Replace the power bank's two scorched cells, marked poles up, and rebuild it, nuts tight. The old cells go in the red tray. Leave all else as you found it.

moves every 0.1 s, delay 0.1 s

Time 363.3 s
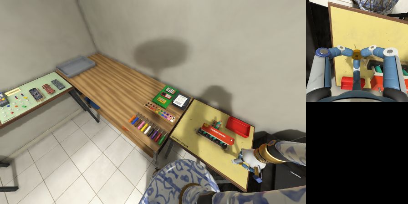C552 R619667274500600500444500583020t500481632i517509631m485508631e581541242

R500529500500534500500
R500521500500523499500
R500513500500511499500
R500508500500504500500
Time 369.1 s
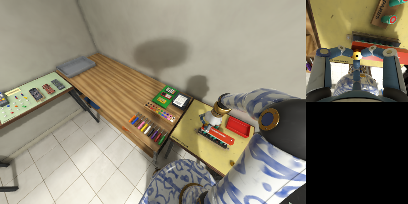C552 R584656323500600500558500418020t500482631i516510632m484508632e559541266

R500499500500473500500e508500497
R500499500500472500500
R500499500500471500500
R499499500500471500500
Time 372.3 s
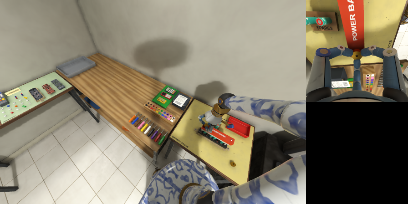C552 R583656324500600500409500459020t500481632i516509632m485509632e585546257

R500500500500443500500
R500500500500446500500
R500500500500466500500
R500500500500486500500
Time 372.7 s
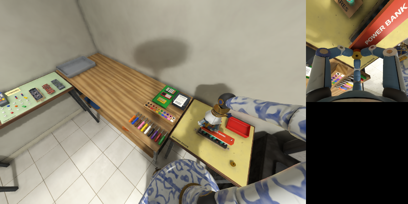C552 R584655324500600500457500410020t500481632i516509632m486509632e593550255

hold
hold
R500500500501499500500t500507496i490494493m510496493
Rt500502499i496498498m504498498
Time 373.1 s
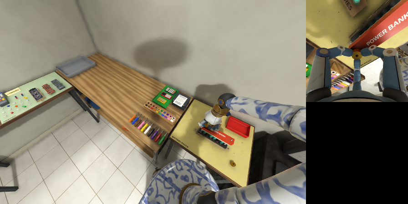C552 R584656323500600500469500405020t500481632i516509632m486509632e594551254

R500500500500507500500t500499500i500500501m499500500
R500500500500518500500t500499500i501500500m499501500
R500500500500535501500t500498500i501501500m499501500
R500500500500549501500t500498500i502501500m498501500
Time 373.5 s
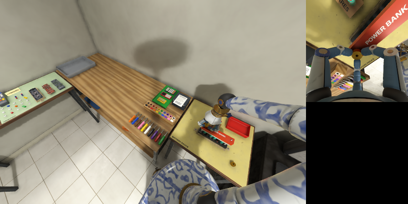C552 R583656323500600500453500412024t500479632i518509633m484510632e593550254

R500500500500556500500t500497500i502502500m497501500
R500500500500557500500m498501500
R500500500500558500500t500499500m498501500
R500499500500558500500m498501500
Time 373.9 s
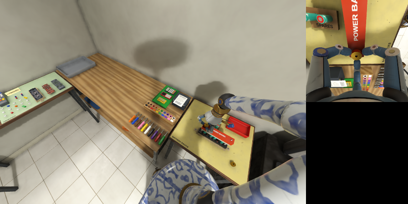C552 R584656323500600500404500473029t500476632i520511633m482511632e585546256

R500499500500558500500e487495504
R500499500500557500500t500500501
R500500500500557501500
R500500500500558500500
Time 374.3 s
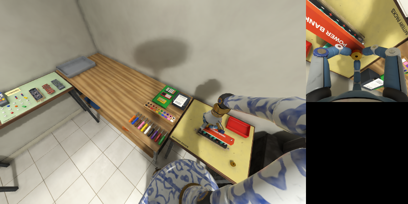C552 R583656323500600500410500544030t500476632i520511633m480512632e579544258

R500500500500558500500
R500500500500557500500
R501500500500558500500
R500500500500558500500
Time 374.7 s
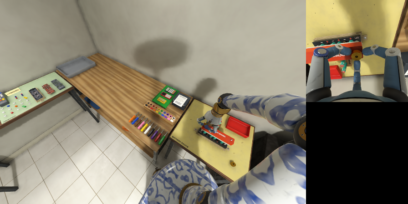C552 R584656324500600500483500599031t500476633i520511633m480512632e573543260

R500500500501557500500
R500499499501557500500
R500499499500558500500
R500500500500558500500
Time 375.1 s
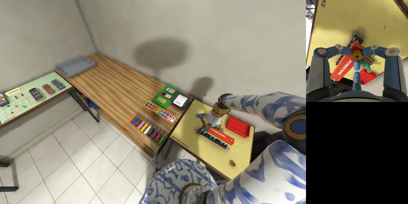C552 R584656323500600500562500579031t500476633i520511633m480512632e568542262

R500500500500557500500
R500500500500557500500
R500500500501557500500
R500500500501558500500
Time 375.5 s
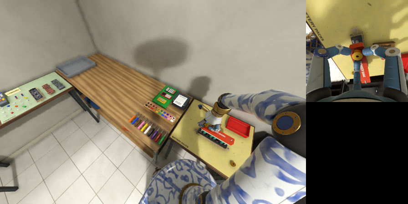C552 R584656323500600500598500518031t500476633i520511633m480512632e564541264

R500499500500558500500
R500499500500557500500
R500500500500557500500e495500502
R500500499501554500500
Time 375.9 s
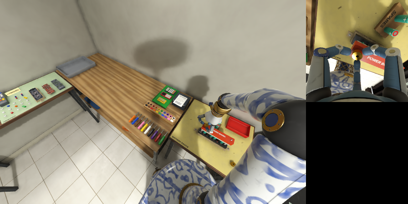C552 R584656323500600500572500431031t500476633i520511633m480512632e560541265

R501500500500535500500
R500500500500513500500
R500500500500502500500
hold
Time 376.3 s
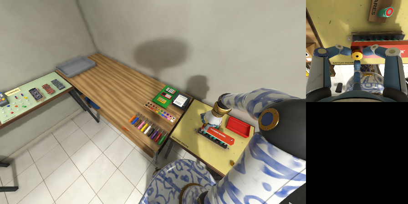C552 R584656323500600500538500407031t500476633i520511633m480512632e559541266

Rt500503500i497498500m502499500
R500500500500498500500t500505500i495497500m504497500
R500499500500497500500t500505500
R500499500500496500500t500504500i498499500m504497500
R500500500500495500500t500499499i500500499m504498500
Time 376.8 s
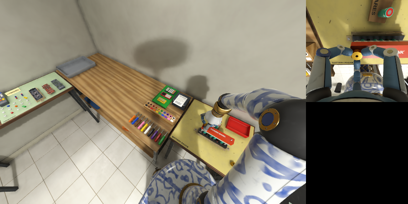C552 R584656323500600500539500408024t500480633i517510633m482510632e559541266

R500500500500494500500t500501498i496498497m502499498
R500500500500489500500t500503497i493495495m505497496
R500500500500471500500t500505498i492495496m506497496
R500500500500453500500t500504498i493495496
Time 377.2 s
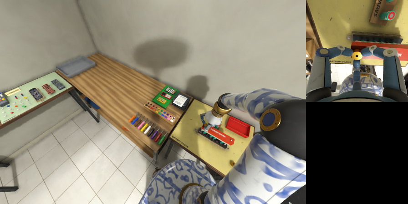C552 R584656323500600500549500413022t500480632i516510633m484509632e560541265

R500499500500444500500
R499499500500442500500t500504498i493494495m507497496
R499499500500442500500t500505497i492494494m508497495
R499500500500442500500i491493494m509497495
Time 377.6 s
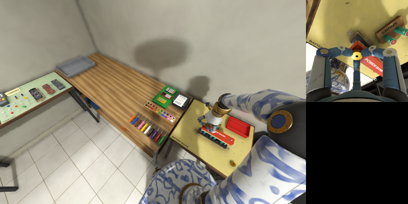C552 R584656323500600500591500459021t500481632i515510633m484508632e563541264

R499500500500443500500
R500499500500443500500
R500499500500442500500
R499500500500442499500i492493495
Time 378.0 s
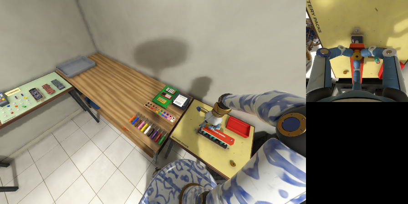C552 R584656323500600500587500550020t500482632i515509632m484509632e566541263

R499500500500442499500
R499499500499443500500
R500500500499442500500e514503496
R500500500500442500500
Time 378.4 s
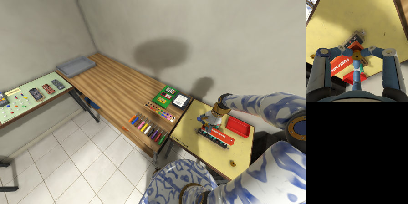C552 R584656323500600500522500598020t500481632i515509632m484509632e570542261

R500500500500442500500
R499500500500442500500
R499500500500442500500
R499500499500442499500
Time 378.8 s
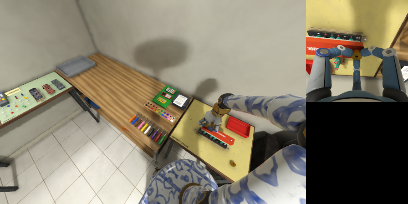C552 R584656324500600500450500587020t500481632i515509632m484508632e575543260

R500500499500443499500
R500500500499443500500
R500500500499442500500e519507495
R500500500500442500500
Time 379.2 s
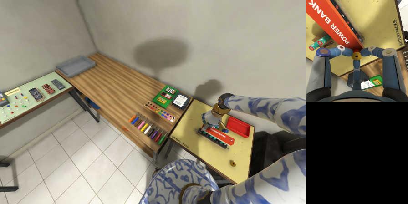C552 R584656323500600500401500511020t500481632i515508632m485508632e581545258

R500500500500442500500
R500500500500443500500
R500500500500443500500
R499500500500446500500
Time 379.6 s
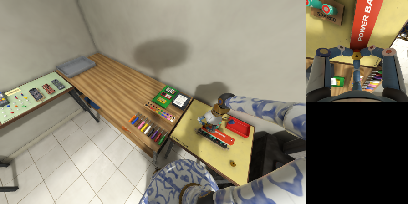C552 R584656323500600500425500433020t500481632i516508633m485508632e589548256

R500500500500465500500
hold
R499500500500498500500
hold
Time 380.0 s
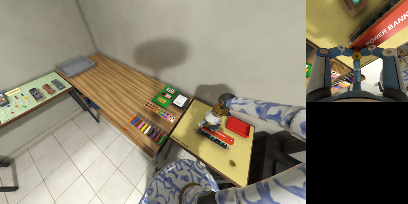C552 R584656323500600500468500405020t500481632i516508633m485508632e594551254

Rt500504498i493495495m506497496
R500500501500499500500t500501500i498498499m502499499
Rt500499500i500501500m499500500
R500500500500506500500t500499500i501501500m499501500
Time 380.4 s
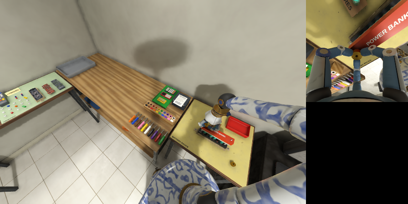C552 R584656323500600500469500405021t500481632i516509633m485508632e594551254

R500500500500518500500t500498500i501500500m499501500
R499500500500535500500t500497500i502501500m498501500
R500500500500549500500t500497500i502501500m497501500
R500500500501556500500
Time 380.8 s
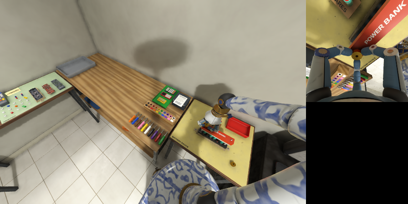C552 R584656323500600500453500412025t500479632i518509633m483510632e591550255

R500500500501558500500i502501500m498501500
R500499500500558500500m499501500
R500499500500557500500m499501500
R500500500500557500500i500501499
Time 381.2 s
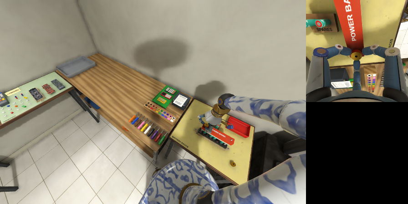C552 R583656323500600500404500473030t500476632i520511633m481511632e583545257

R500500500500558500500
R500499500500558501500
R501499500500557500500
R501500500500557500500
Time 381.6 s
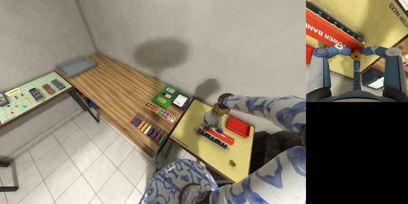C552 R583656323500600500422500562031t500476632i520512632m480511632e576543259

R500500500500557500500e491498503
R500499500500558500500
R500500499500558500500
R500500500501558500500
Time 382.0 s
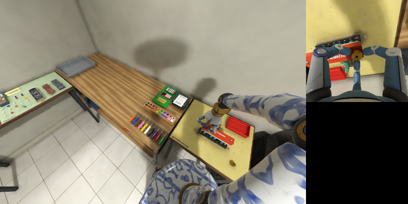C552 R583655324500600500493500600031t500476632i520512632m480511632e572542261

R500500500501557500500
R500499500500557500500
R500499500500557500500
R500500500500558500500
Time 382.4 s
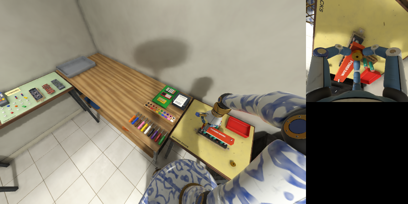C552 R584656324500600500570500572031t500476632i520512632m480511632e567542262

R500500499500558500500
R500500500500557500500
R500500500501557500500
R500500500501558500500
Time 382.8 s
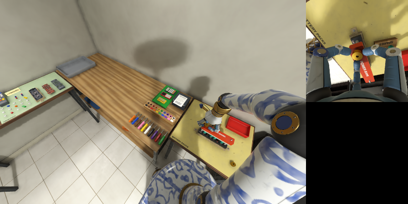C552 R584656323500600500600500496031t500476632i520512632m480511632e563541264

R500499500500558500500
R500499500500557500500
R500500500500553500500
R500500500500534500500
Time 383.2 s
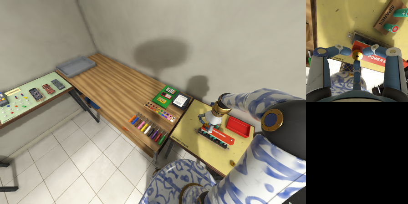C552 R584655324500600500564500423031t500476632i520512632m480511632e559541265

R500500500500513500500
hold
hold
R501499500500499500500t500503500i498499500m502499500
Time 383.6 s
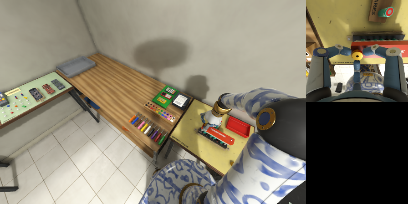C552 R583656324500600500538500408031t500476632i520512632m480511632e558541266

R501499500500497500500t500505500i496498500m504498500
R500500500500496500500
R500500499500495500500t500504500i496498500m504498500
R500500499500494500500t500499500i500499500m501500500
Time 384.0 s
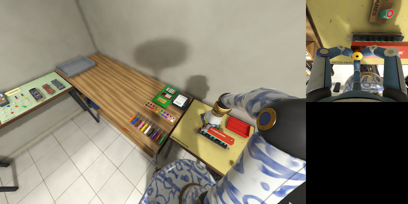C552 R584655324500600500542500409024t500480632i518510632m483510632e558541266

R500500500500489500500t500501499i497498498m503498498
R500500500500471500500t500504497i493496496m507497496e507500497
R500500500500453500500t500506496i491495494m509496494
R500500500500444500500t500505497
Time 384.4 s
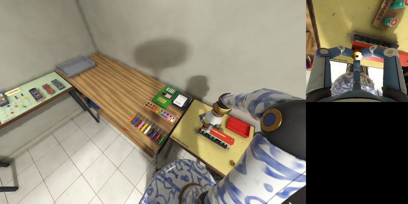C552 R584655323500600500567500426021t500481632i516510632m484508632e560541265

R499500500500443500500i493494495
R500499500500442500500m507497496
R500499500500442500500t500504498
R499499500500442500500
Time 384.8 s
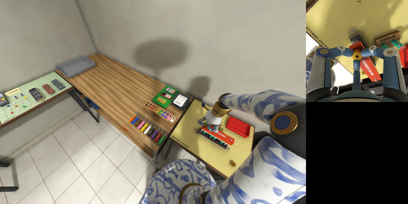C552 R584655323500600500600500500021t500482631i516510632m484508631e563541264

R499500500500443500500
R499500500500442500500
R499500500500442500500
R499500500500443500500
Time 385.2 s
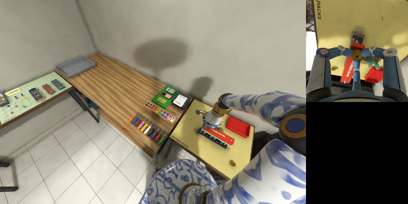C552 R584655323500600500567500574021t500482631i515510631m484508631e567541262

R500500500500443499500e513502496
R500500500499442499500
R500500500499442500500
R500500500500442500500i495494496m508498496
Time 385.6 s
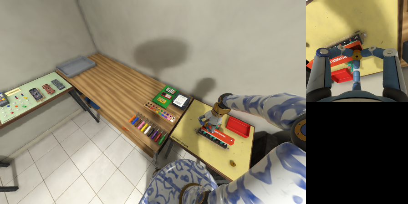C552 R584656324500600500501500600021t500481631i515510631m484508631e571542261

R500500500500443500500
R499500499500442500500
R499500500500442500500
R499500499500442500500
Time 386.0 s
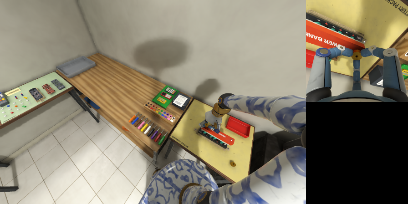C552 R584656323500600500419500559021t500481631i516509631m484508631e576543259

R500500500500442500500
R500500500500442500500
R500500500500443500500
R500500499500443499500e520509494
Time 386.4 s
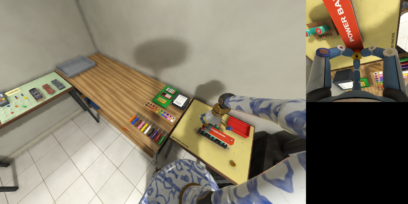C552 R584655324500600500402500479021t500481631i516509631m484508631e582545257

R500500499500443500500
R500500500500442500500
R500500500500446500500
R500500500500466500500
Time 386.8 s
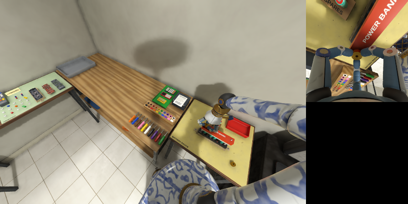C552 R584655323500600500441500419021t500481631i516509632m484508631e591549255

R500500500500487500500
hold
hold
R500500500500499500500t500504498i495495497m505498497
